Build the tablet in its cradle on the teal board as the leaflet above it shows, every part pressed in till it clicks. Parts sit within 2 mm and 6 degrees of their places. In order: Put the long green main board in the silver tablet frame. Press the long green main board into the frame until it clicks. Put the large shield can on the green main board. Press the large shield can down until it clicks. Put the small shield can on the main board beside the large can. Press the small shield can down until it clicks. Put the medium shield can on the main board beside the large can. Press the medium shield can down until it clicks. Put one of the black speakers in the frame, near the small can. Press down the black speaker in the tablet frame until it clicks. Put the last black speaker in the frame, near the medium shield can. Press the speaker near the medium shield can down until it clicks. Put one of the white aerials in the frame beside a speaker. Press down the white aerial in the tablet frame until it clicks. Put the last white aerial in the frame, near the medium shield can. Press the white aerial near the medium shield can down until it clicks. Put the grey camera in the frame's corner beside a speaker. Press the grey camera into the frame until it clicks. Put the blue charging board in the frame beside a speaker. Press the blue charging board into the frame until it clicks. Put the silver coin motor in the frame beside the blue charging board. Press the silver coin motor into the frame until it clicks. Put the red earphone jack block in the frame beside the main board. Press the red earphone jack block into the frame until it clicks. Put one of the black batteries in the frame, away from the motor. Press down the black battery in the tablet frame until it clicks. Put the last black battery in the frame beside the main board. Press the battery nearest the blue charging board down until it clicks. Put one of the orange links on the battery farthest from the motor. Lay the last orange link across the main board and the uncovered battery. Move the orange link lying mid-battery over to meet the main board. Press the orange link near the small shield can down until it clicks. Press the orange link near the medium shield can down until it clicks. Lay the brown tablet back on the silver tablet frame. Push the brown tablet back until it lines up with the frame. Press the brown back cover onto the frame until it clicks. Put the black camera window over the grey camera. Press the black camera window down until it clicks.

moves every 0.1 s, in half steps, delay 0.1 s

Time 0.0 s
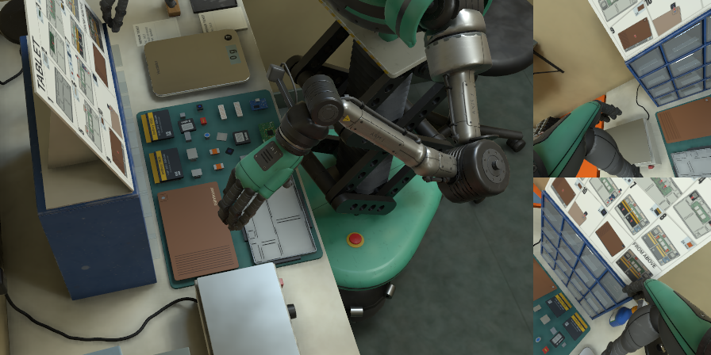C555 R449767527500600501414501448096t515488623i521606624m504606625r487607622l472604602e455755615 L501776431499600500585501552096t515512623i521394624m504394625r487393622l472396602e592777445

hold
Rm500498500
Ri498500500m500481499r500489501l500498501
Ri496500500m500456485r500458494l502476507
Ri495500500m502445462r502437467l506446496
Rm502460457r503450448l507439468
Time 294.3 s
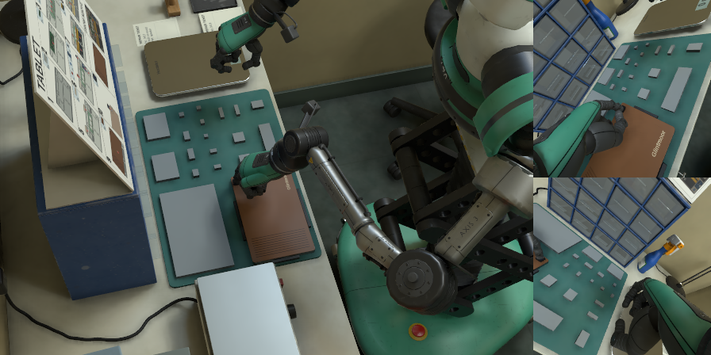C555 R492819539500600500403500475011t517529606i518565608m506543574r490540566l478539560e565760614 L505837476512599497595487472000t532422595i529390622m505459564r490462559l478463555e567785397

L523462461
L535458441i500500499
L544466429i500499499
L547476420
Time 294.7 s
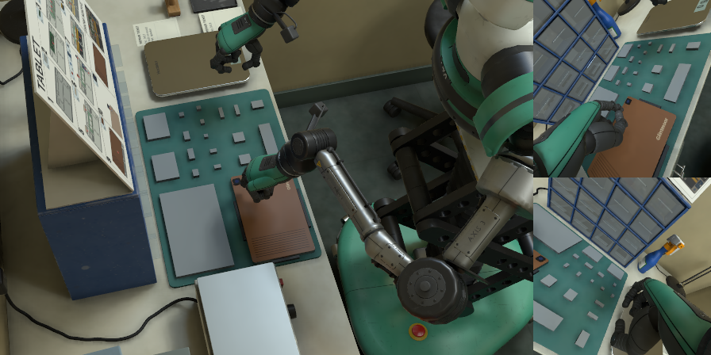C555 R492819539500600500403500475011t517529606i518565608m506543574r490540566l478539560e565760614 L511830466513599496595487472000t532422595i528392622m505459564r490462559l478463555e575781386

L548482418i500498499
L547484420
L549488420
L549490418
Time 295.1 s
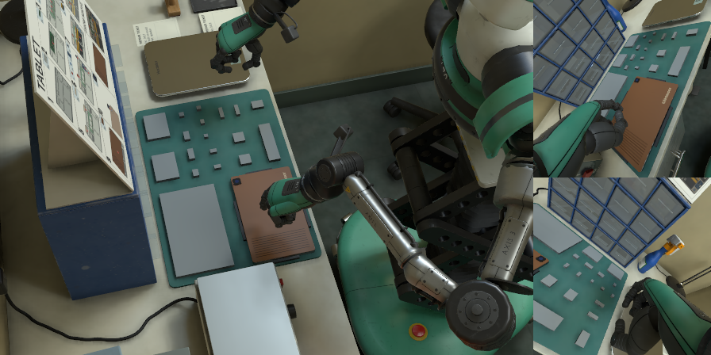C555 R492819539500600500403500475011t517529606i518565608m506543574r490540566l478539560e565760614 L522826447513599496595487472000t532422595i529390621m505459564r490462559l478463555e591771374

L549490418
L549492418
L546494422
L539494434
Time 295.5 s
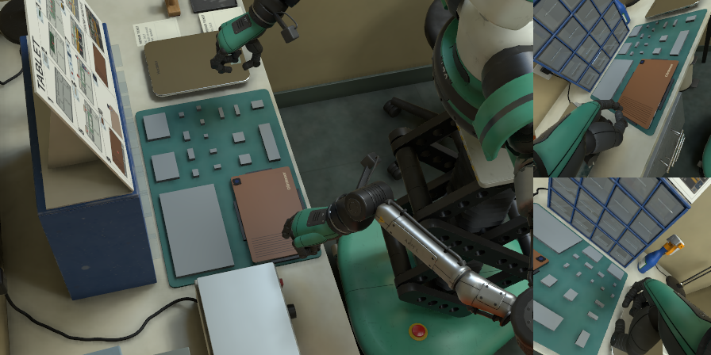C555 R492819539500600500403500475011t517529606i518565608m506543574r490540566l478539560e565760614 L532825431513599496595487472000t532422595i529390621m505459564r490462559l478463555e610756367

L530496452
L516498473
hold
hold
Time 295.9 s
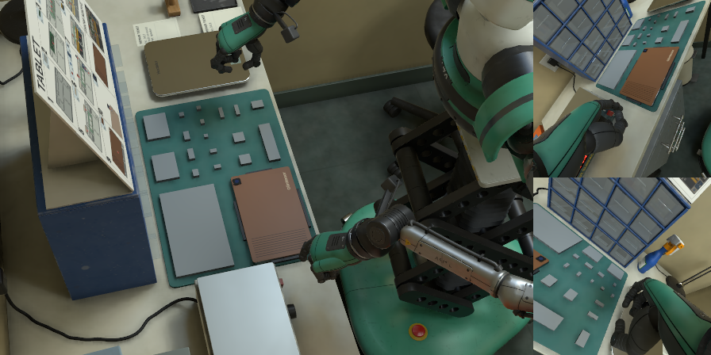C555 R492819539500600500403500475011t517529606i518565608m506543574r490540566l478539560e565760614 L537824423513599496595487472000t532422595i529390621m505459564r490462559l478463555e617749366

L500500500
hold
hold
hold
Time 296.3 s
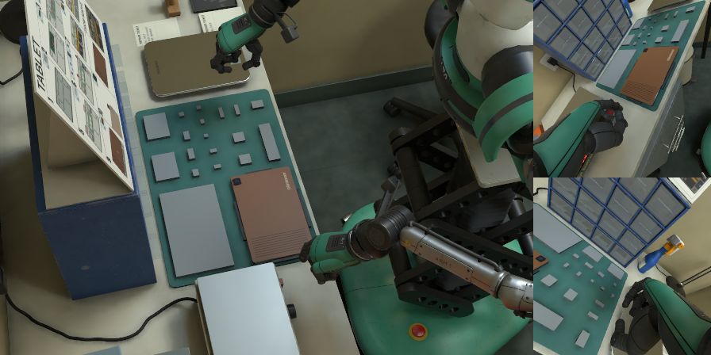C555 R492819539500600500403500475011t517529606i518565608m506543574r490540566l478539560e565760614 L537824423513599496595486472000t532422595i529390621m505459564r490462559l478463555e617749366

hold
hold
hold
hold
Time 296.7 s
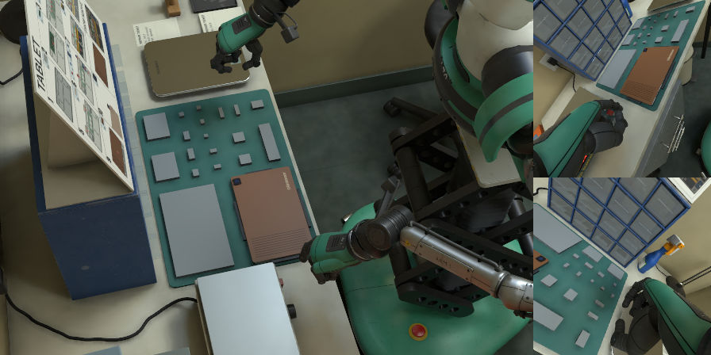C555 R492819539500600500403500475011t517529606i518565608m506543574r490540566l478539560e565760614 L537824423513599496595486472000t532422595i529390621m505459564r490462559l478463555e617749366

hold
hold
hold
hold
